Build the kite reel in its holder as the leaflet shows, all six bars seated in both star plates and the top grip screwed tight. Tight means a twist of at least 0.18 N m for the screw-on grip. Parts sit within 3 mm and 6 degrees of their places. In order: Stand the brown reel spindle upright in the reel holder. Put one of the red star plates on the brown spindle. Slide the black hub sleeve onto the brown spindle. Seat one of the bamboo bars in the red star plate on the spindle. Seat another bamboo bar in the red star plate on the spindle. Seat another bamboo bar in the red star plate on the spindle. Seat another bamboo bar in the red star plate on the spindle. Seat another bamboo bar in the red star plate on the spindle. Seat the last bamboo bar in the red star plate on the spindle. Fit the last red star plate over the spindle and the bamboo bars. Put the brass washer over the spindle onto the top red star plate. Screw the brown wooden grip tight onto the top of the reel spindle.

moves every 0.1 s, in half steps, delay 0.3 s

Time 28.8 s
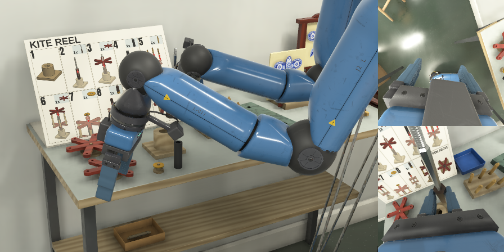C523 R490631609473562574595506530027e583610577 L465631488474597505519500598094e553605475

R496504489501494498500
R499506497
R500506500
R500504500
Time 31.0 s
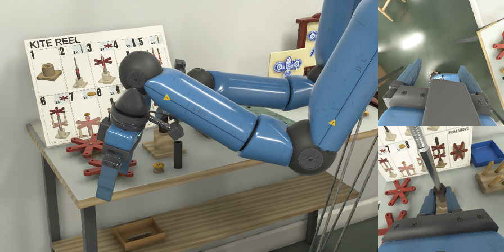C523 R485643600463561570588500547027e585610577 L465631488474597505519500598094e553605475

R500508500
hold
hold
R500500500500500500518
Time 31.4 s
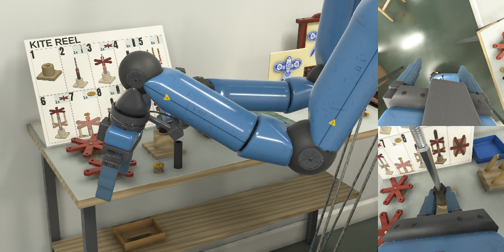C523 R485648600463561570588500547027e585610577 L465631488474597505519500598094e553605475

hold
hold
hold
R503498499
R506492492
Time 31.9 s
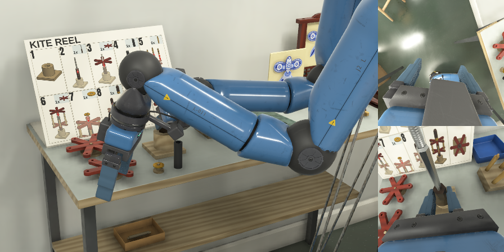C523 R485648600463561570588500547037e585610577 L465631488474597505519500598094e553605475

R511486483
R521476470500498500500
R534468461499494497484
R555474460496486494500
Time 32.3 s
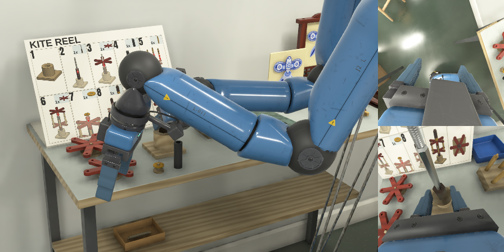C523 R486647599463561570588500547045e585610577 L465631488474597505519500598094e553605475

R569484467495480493500
R553490474493472492500
R519492480493468492500
R467488486493468492500
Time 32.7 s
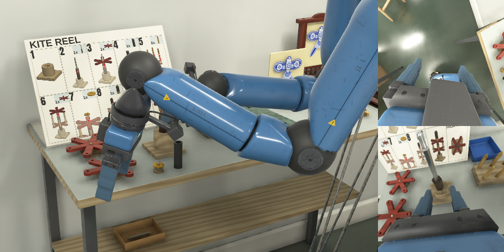C523 R493642592461563567586499552041e592610579 L465632488475597505519500598094e553605475

R425486490495472493500
R402486495496478498500
R396488498497484501500
R394486502497488501500
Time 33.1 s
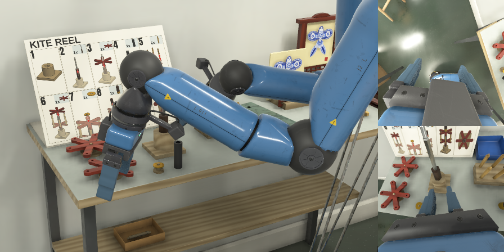C523 R497639587451569553572497570029e601610582 L465631488474596505519500598094e553605475

R396486503497488501500
R396486503499488502500
R399492502499490502500
R417516502497492501500
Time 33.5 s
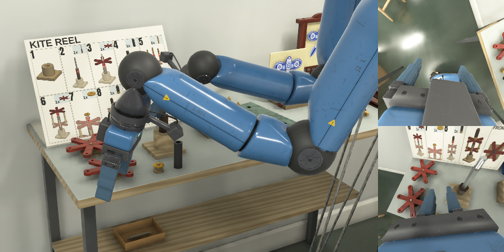C523 R475637586445571545562498579029e584610577 L465631488474597505519500598094e553605475

R441542502499492502500
R469552500499494502500
R489548499
R497532501
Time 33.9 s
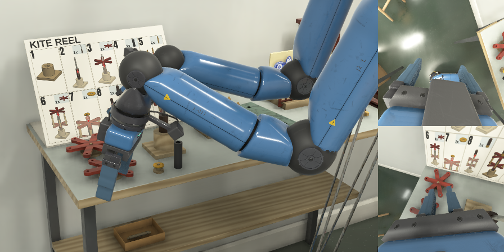C523 R453636587441571540556499583029e566607575 L465631488474597505519500598094e553605475

R497516501
R497506501
hold
hold
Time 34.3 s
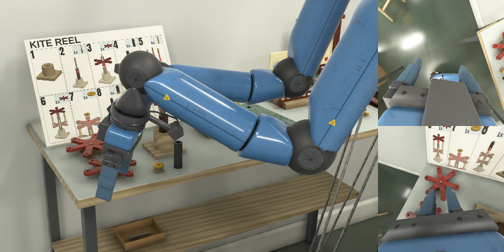C523 R449646588440571538553500585029e563606575 L465631488474597505519500598094e553605475

hold
hold
R496516503
R490534506
R484548510500498500500
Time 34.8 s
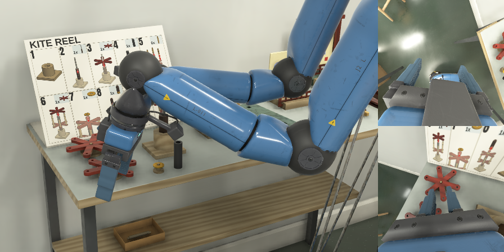C523 R448647588440570538553500585029e563606575 L465631488474597505519500598094e553605475

R483556512
R487546509
R490530506
R496516503
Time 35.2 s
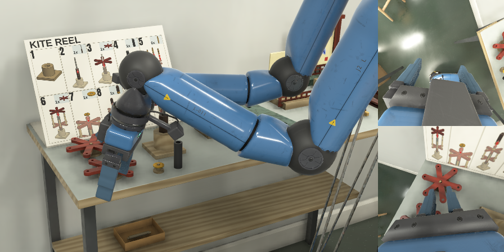C523 R446654589440571537553500585029e561605575 L465631488474597505519500598094e553605475

hold
hold
R500500500501500498472
R500500500
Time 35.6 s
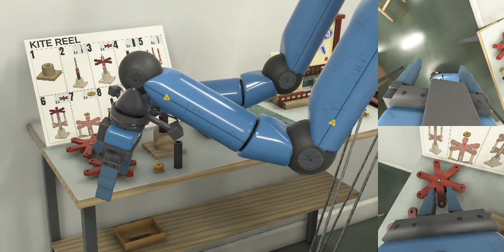C523 R444661591440570537553500585029e558604576 L465631488474597505519500598094e553605475

R500498500500500500500
hold
hold
hold
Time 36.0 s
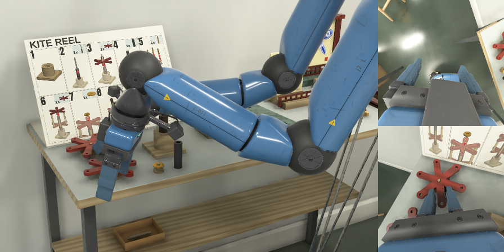C523 R444661591440571537553499585029e557604576 L465631488474597505519500598094e553605475

R500496500
R503480499
R505458498
R515430496502500501500
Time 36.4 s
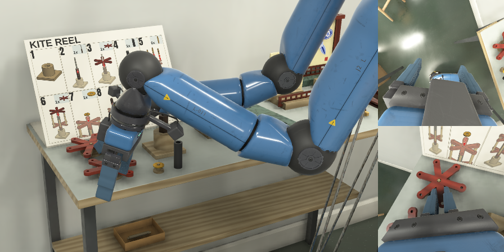C523 R444661591440571537553500585018e557604576 L465631488474597505519500598094e553605475

R527412495
R537406493502502501500
R539404492504502502500
R544406492
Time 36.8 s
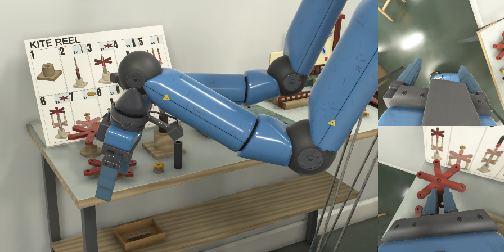C523 R446650590440570538553499585018e560605576 L465632488475597505519500598094e553605475

R549410495
R556414494503500499500
R562418492
R572428493
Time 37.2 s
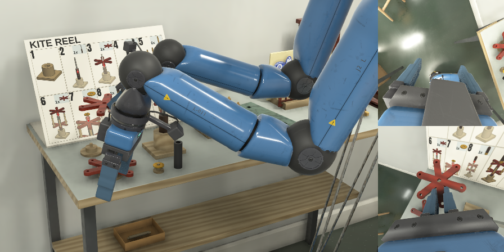C523 R456629588439569539553499585018e568607576 L465631488474597505519500598094e553605475

R580440495500500500500
R587458496498498499500
R592476498
R592498498498498499500
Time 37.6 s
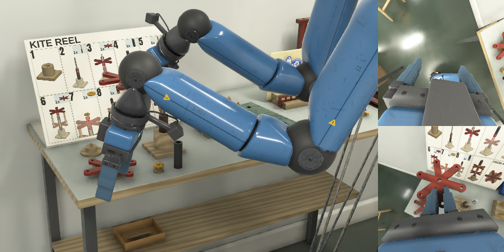C523 R471612587439569539553498585018e574609576 L465631488475597505519500598094e553605475

R586512497496498498500
R564516500
R542512500
R518510500
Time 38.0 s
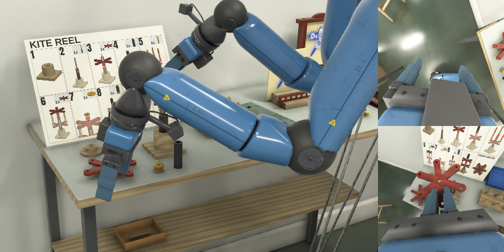C523 R490608586439570537551499586018e590610578 L465631488475597505519500598094e553605475

R504508500500498500500
R500508500
hold
R500502500
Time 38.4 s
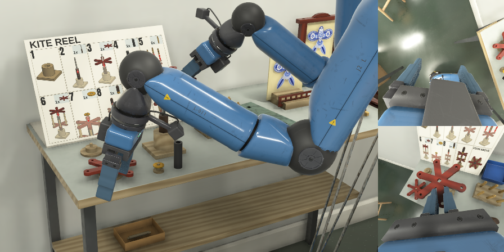C523 R498611586439570536551500586018e601610581 L465631488474597505519500598094e553605475

hold
hold
R500500500
hold
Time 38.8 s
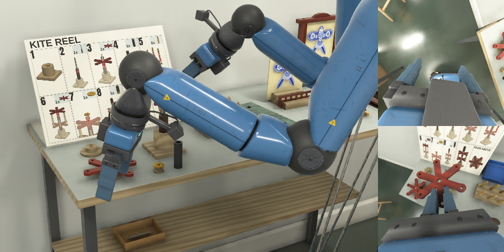C523 R498612586439571536550500586018e602610581 L465631488474597505519500598094e553605475

hold
R498500504
R495500511
R488500521500502500500
R483502530
R482502533
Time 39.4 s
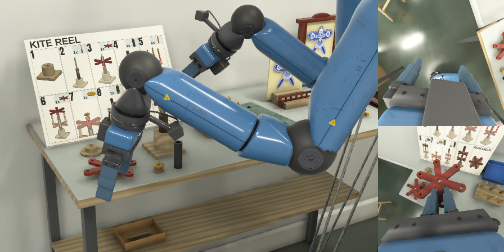C523 R498612587439571536550500586018e602610581 L465631488474597505519500598094e553605475

R482502531
R486500524
R493500514
R497504505
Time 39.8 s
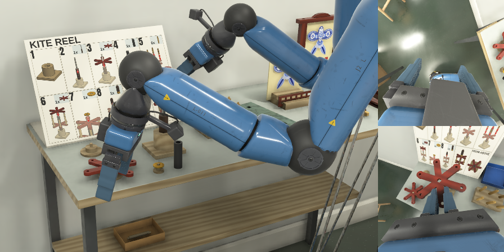C523 R494613593439571536551500586018e599610580 L465631488474597505519500598094e553605475

R500506500
R500508500500502500500
R500510500
R500514500
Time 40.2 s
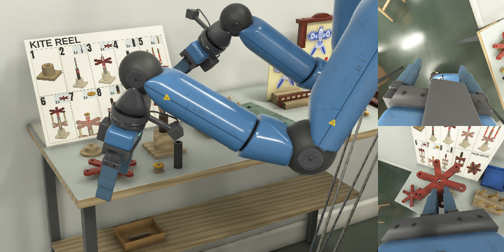C523 R492614596439571536551500586018e598610579 L465631488474597505519500598094e553605475

R502520501
R502522501
R500522500
R500528500
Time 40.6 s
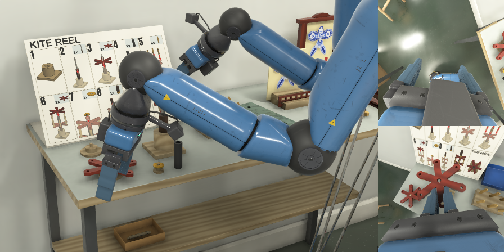C523 R492616596440571537552500586018e599610579 L465631488474597505519500598094e553605475

R501540498
R500552500
R500558500
R502556501
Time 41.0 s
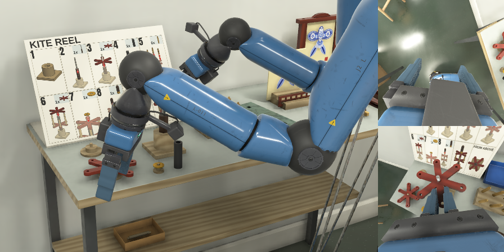C523 R492623596440571537552500586018e602610579 L465631488474597505519500598094e553605475

R503550499
R501536498
R500522500
R500512500
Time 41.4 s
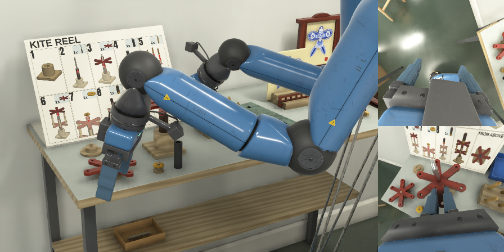C523 R492635596440571537552500586018e606609579 L465631488474597505519500598094e553605475

R502508501
hold
hold
hold
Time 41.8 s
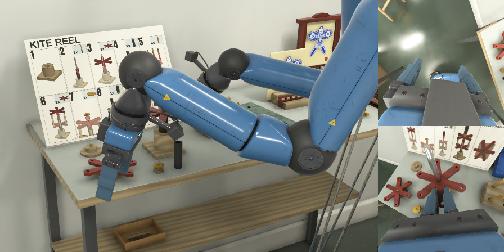C523 R492640596439571537552500586018e607609579 L465631488474597505519500598094e553605475

R500500500500500500515
R500500500500500500511
hold
hold
hold
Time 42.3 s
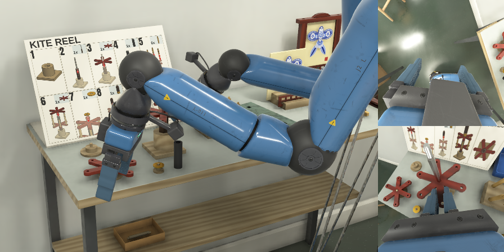C523 R492640596439570537552500586018e607609579 L465631488474597505519500598094e553605475

hold
hold
R506490496
R512480493
